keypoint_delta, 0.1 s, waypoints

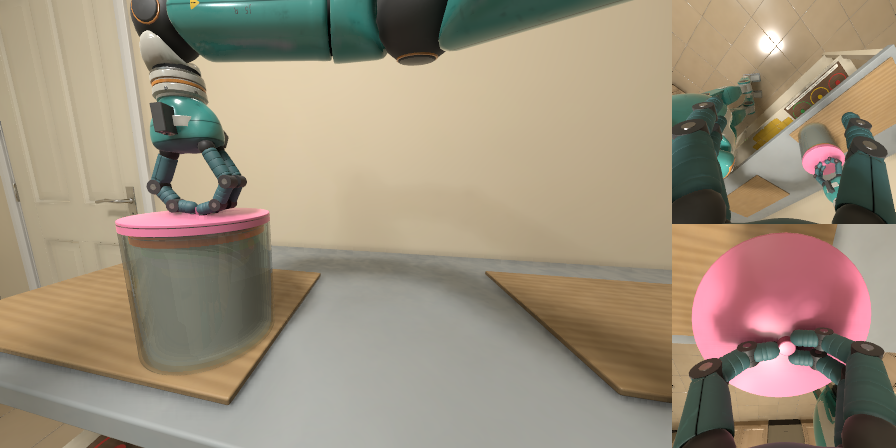R -188 42 311, 7 100 -2, 100 -7 -6, 9, tips 0 -13 128, 12 14 130, -12 12 130. L -380 -182 -17, 0 100 0, -51 0 86, 126, tips 0 75 145, 12 -74 147, -12 -74 147. Base. Head -35 10. Camera 1088, 0 17 98, 100 0 0

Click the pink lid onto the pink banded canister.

R499514501510499497493500498t500516490i500484492m500484491 L499499501500500499500500499 B500500500 E503500
